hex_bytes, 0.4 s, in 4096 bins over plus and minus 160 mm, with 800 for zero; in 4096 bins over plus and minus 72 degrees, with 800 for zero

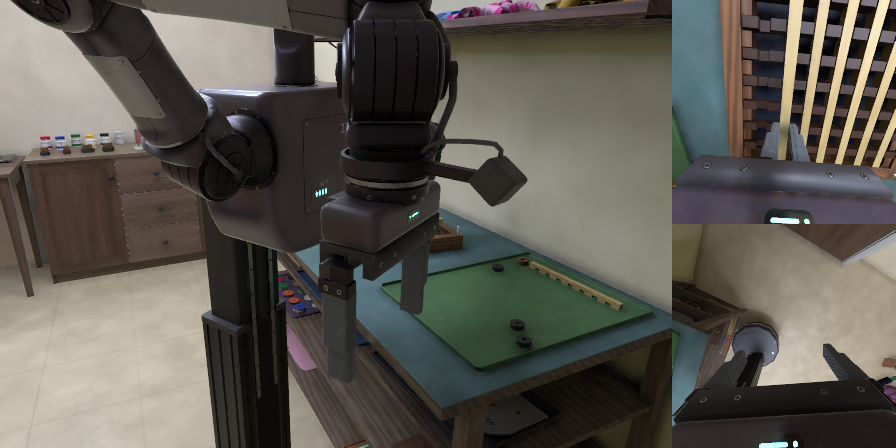R 38 219 350, 0 100 0, -57 0 -82, 110. L 285 514 1504, -4 100 -1, -30 0 95, 12. Base. Camera 608, 0 34 94, 100 0 0

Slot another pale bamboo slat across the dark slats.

7FD7FB7FE8008008000008097F5888800800800FF7800800800
